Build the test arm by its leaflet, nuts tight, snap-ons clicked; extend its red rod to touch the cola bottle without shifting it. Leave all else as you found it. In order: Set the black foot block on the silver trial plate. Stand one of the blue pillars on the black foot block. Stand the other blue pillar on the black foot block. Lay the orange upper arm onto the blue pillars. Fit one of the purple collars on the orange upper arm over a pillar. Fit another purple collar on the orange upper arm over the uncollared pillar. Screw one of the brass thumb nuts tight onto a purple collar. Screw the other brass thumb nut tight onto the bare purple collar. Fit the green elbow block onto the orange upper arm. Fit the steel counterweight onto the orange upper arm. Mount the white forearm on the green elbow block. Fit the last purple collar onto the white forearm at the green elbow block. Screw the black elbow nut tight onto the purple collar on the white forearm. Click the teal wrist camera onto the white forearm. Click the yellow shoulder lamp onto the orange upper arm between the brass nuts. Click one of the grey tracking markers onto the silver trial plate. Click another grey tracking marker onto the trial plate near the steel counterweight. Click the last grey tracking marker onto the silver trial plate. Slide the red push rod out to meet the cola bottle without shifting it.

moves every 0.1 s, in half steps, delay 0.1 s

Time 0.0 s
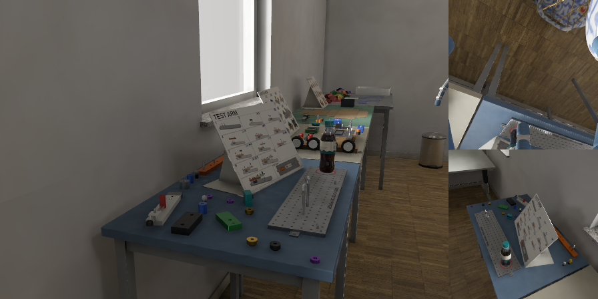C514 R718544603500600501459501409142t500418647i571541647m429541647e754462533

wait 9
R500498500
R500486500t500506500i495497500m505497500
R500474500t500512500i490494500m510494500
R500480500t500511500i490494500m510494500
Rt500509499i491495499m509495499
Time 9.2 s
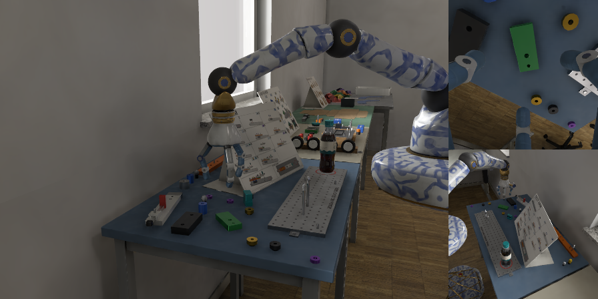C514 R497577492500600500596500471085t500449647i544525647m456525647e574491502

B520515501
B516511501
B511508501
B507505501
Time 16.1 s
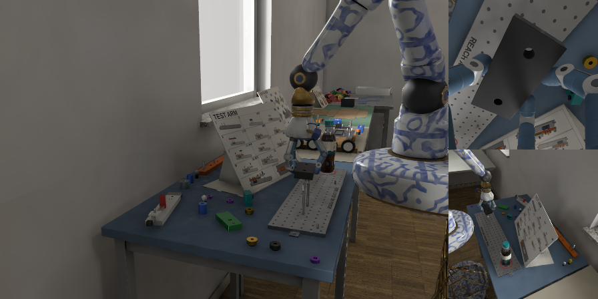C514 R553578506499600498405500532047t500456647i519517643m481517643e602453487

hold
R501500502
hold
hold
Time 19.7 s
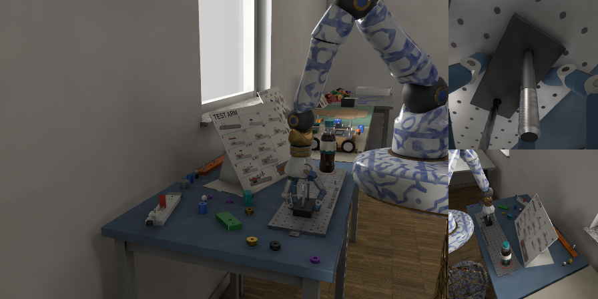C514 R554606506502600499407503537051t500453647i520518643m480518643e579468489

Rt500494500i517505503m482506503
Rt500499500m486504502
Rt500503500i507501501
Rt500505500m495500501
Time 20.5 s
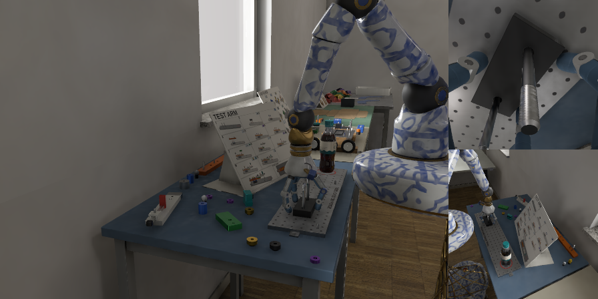C514 R554604506502600499407502537079t500452646i541524647m458524647e581467488

R500478500m501500500e516490484
R500488500e510496486
Re503500495
R501500502
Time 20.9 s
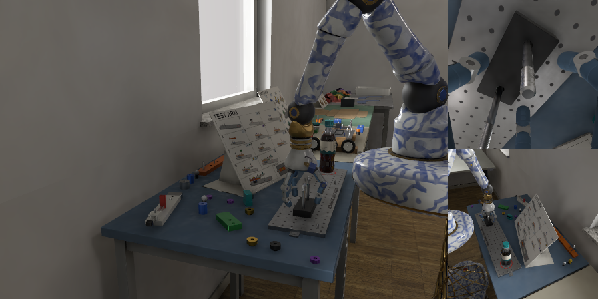C514 R554600506502600499407502537079t500453647i541524647m459524647e583465486

hold
R496498501t500503500i497499500m503499500
R476488504500492500500t500508500i493496500m507496500
R450480508500482500500t500512500i489494500m510494500
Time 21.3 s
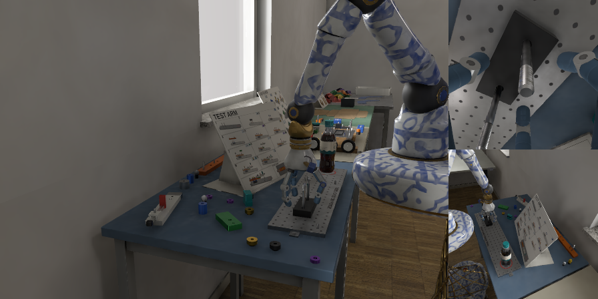C514 R552599507502600499406502535074t500456647i539522647m461523647e583465486

R421478509501478502500t500512500i490494500m510494500
R398480509501478502500t500512500i489494500m511494500
R384488505501482502500t500503499i497498499m503498499
R379494502499486503500t500508498i490495497m510495497
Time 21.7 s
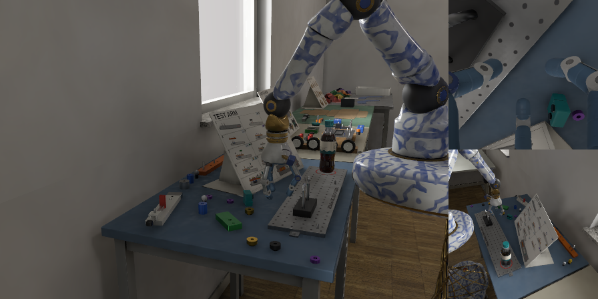C514 R534595508502600499402502521048t500469647i528516647m471516647e580469485

R378498500499488503500t500503500i497498500m503498500e449560500
R377500499501490502500t500504499i495497499m505497499
R379500496501490502500t500508498i490494497m510494497
R382500499499490504500t500501500i499500500m501500500
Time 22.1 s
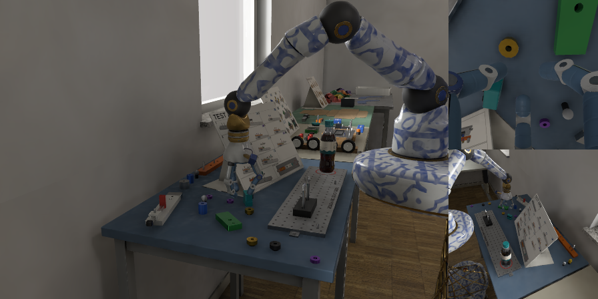C514 R504594509502600500401502512034t500474645i521512645m478513645e566486486

R399500502497492505500t500505499i495497499m505497499
R418502502499492504500t500495502i506503503m494503503
R442500504499492504500
R464500506499494503500
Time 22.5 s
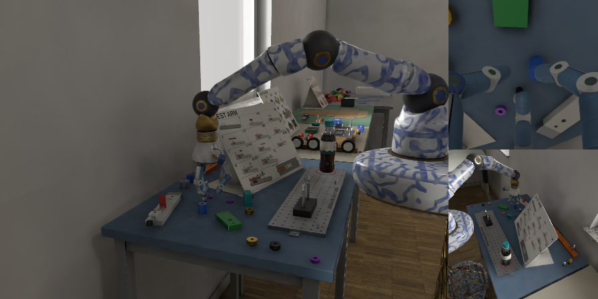C514 R487594509501600500400501506032t500475646i521512646m479512646e559498491

R482500504
R494500500
hold
hold
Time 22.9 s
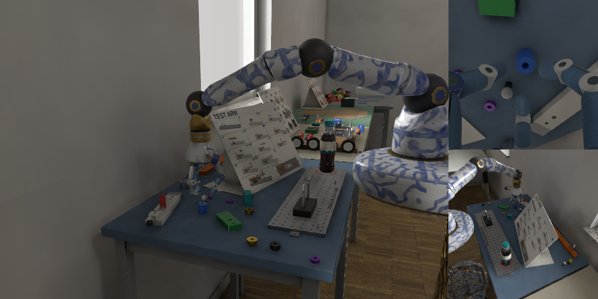C514 R483594510501600500400501504039t500472647i524514647m476514647e557502494

R497522499499500503500
R497544497
R497546497
R499538498
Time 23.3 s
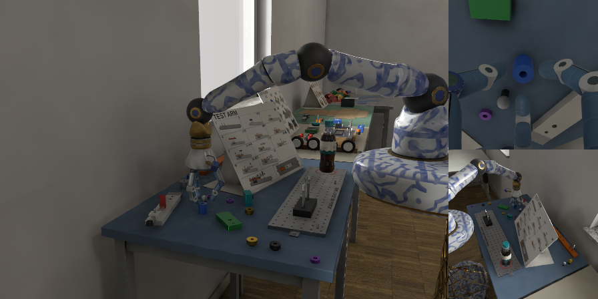C514 R483600510500600499400500505039t500472647i524514647m476514647e556505494

R502528499
R501520502
hold
R500502500
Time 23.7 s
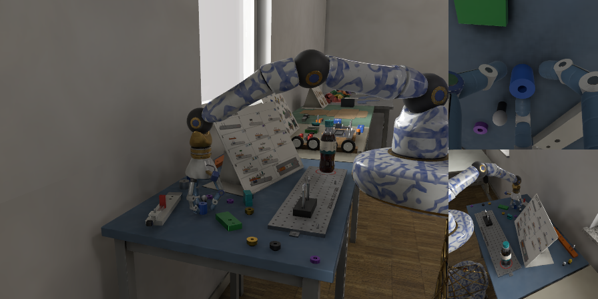C514 R483606510500600499400500505039t500472647i524514647m476514647e555509494

hold
hold
R503498501t500503500i497499500m503499500
Rt500505500i495497500m505497500
Rt500505500
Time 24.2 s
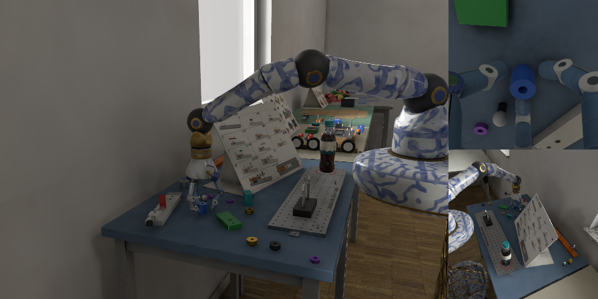C514 R483606509499600499400499505035t500475647i522513647m478513647e555509494

Rt500505500i495497500m505497500
Rt500505500i495497500m505497500
Rt500505500i495497500m505497500
Rt500505500i495497500m505497500
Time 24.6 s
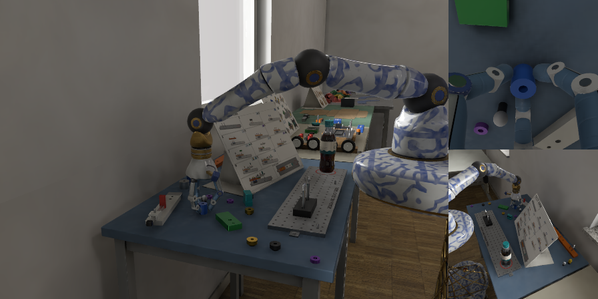C514 R483606509499600499400499505024t500480647i517510647m482510647e555509494

Rt500501500i498499499m502499499
Rt500505497i493496496m507496496
Rt500509495i488493493m512493493
Rt500511495i485492492m515492492
hold
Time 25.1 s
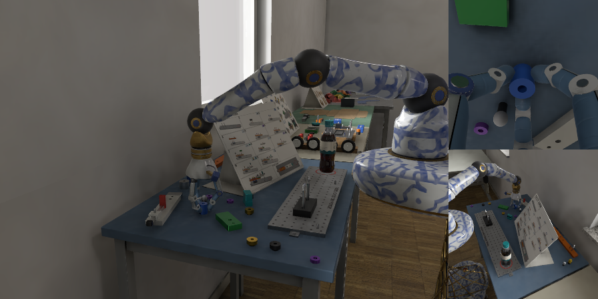C514 R483606509499600499400499505020t500481646i515509647m484509647e555509494

Ri487492493m513492493
hold
R503496501
R515480501e510474486
R534464501501504502500e520444477
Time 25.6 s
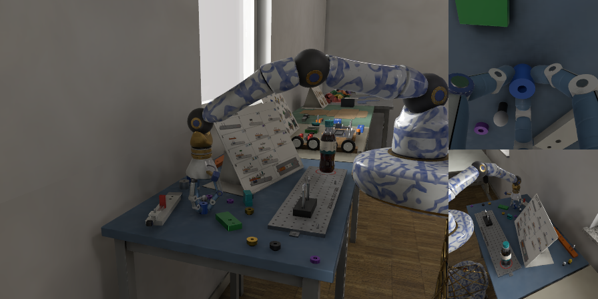C514 R483606510499600499400500505019t500482646i515509646m485509646e555508494

R568458501500510500500e535416472
R597458506499512498500e548400473
R612458507499514498500e558398477
R618458505499516498500e563404481
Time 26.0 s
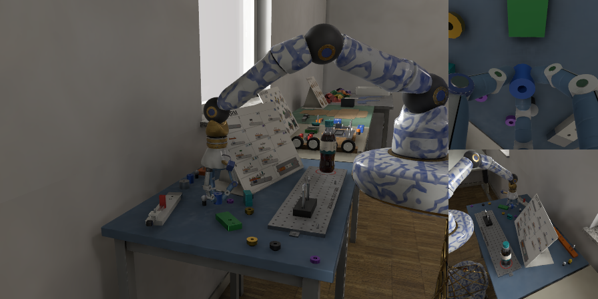C514 R500597510498600499401498511019t500482646i515509646m485509646e566485488

R620458505501516497500
R620458505501516497500
R620458505499516496500
R618458507499516496500
